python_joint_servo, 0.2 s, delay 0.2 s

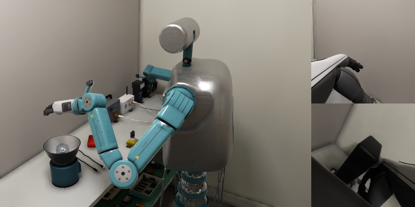R joints 22 58 0 62 19 -80 85, 382 -734 36, 4 -1 -100, -23 -97 0, 0, tips 18 38 107, 19 53 108, 6 45 63. L joints 38 41 -11 129 38 -77 92, 546 212 314, 45 -70 -55, -84 -54 -1, 96, tips 15 12 123, 21 -106 124, 4 -106 125. Torso joints 286. Base. Camera -64 1269 878, 19 -89 -41, -97 -22 4
right.servo_j([0.387, 1.010, -0.008, 1.081, 0.334, -1.401, 1.476])
right.gripper.move(0.000)
right.move_thumb(0.018, 0.038, 0.107)
right.move_index(0.019, 0.053, 0.108)
right.move_middle(0.006, 0.045, 0.063)
left.servo_j([0.661, 0.720, -0.194, 2.258, 0.656, -1.336, 1.601])
left.gripper.move(0.096)
left.move_thumb(0.015, 0.012, 0.123)
left.move_index(0.021, -0.106, 0.124)
left.move_middle(0.004, -0.106, 0.125)
torso.move(0.286)
base.move(0.000, 0.000, 0.000)

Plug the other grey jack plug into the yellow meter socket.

right.servo_j([0.478, 0.988, -0.053, 1.011, 0.304, -1.382, 1.452])
right.move_thumb(0.020, 0.057, 0.094)
right.move_index(0.023, 0.035, 0.095)
right.move_middle(0.006, 0.044, 0.063)
left.servo_j([0.666, 0.715, -0.201, 2.249, 0.652, -1.334, 1.598])
